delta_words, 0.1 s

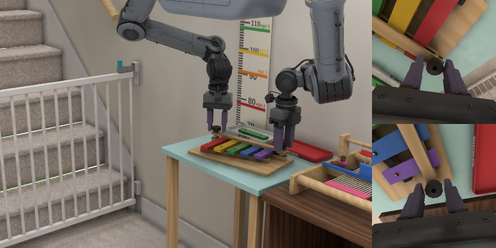R 315 554 1557, 0 100 0, 79 0 62, 38. L 114 553 1725, 0 100 0, -97 0 25, 38. Base. Camera 622, 0 30 95, 100 -1 0

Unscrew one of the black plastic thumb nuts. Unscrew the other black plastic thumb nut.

R away 1 cw 6 open 6 L right 0 cw 6 B500500500
